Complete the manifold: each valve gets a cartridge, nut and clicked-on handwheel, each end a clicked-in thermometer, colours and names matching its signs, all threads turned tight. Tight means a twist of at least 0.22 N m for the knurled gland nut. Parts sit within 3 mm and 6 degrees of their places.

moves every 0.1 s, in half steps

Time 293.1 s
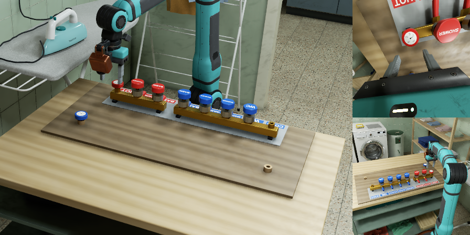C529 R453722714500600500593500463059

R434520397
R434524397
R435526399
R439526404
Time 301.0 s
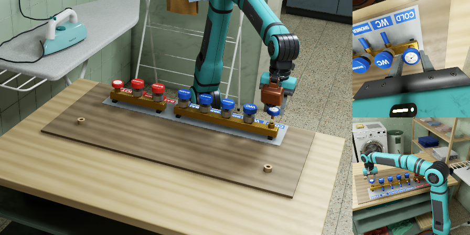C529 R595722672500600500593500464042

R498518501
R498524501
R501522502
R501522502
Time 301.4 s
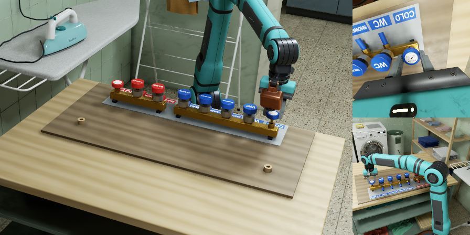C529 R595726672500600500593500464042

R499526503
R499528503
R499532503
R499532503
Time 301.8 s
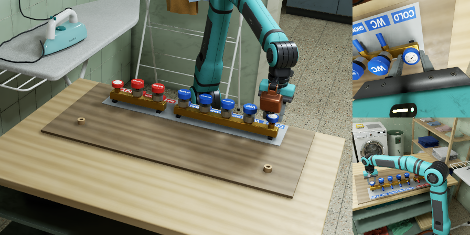C529 R595729672500600499593500464042

R499534503
R499530503
R499526503
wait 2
R499516503
R499506503
R499498503
R499494503
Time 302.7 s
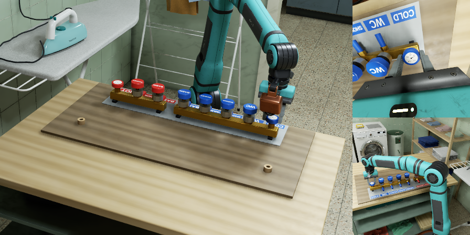C529 R595730672500600500593500464042

R499492503
hold
hold
R499492503500500500517
hold
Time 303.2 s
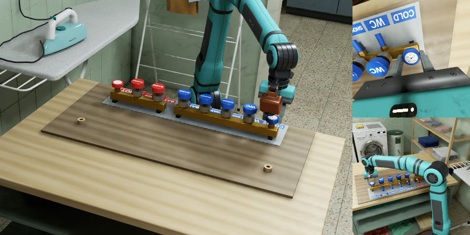C529 R595730672500600500593500464046

hold
hold
R499494503
R499470503
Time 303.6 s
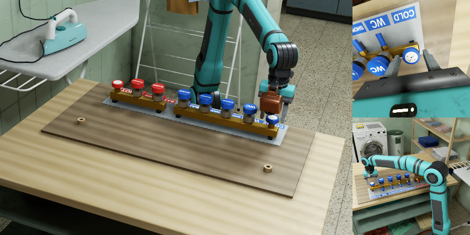C529 R595729672500600500593500464059

R499438503
R500400504
R500374504
R500364504
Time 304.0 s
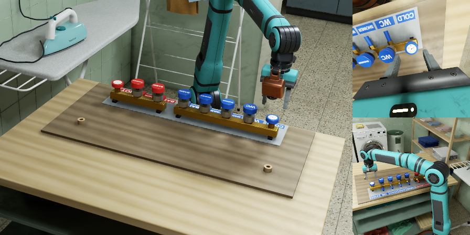C529 R595712672500600500593500464059

R499370503
R501394502
R501422502
R501456502
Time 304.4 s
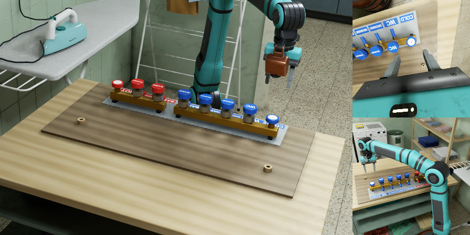C529 R595695672500600500593500464059

R499478503
hold
hold
hold
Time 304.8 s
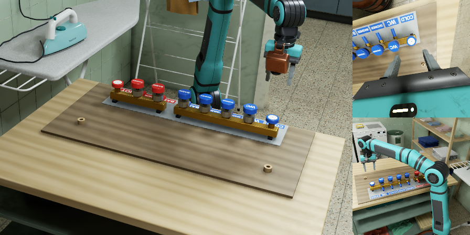C529 R595694672500600500593500464059

hold
hold
hold
hold
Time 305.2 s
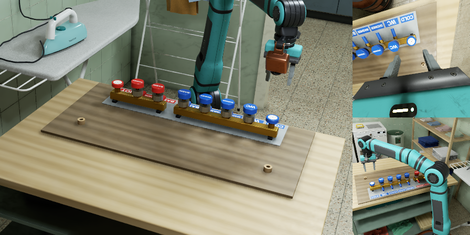C529 R595694672500600500593500464059

hold
hold
hold
hold
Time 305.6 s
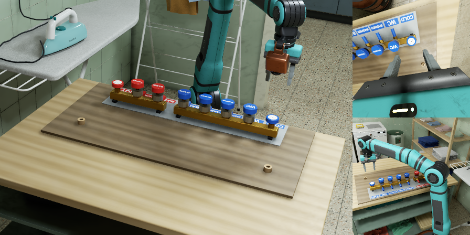C529 R595694672500600500593500464059

done
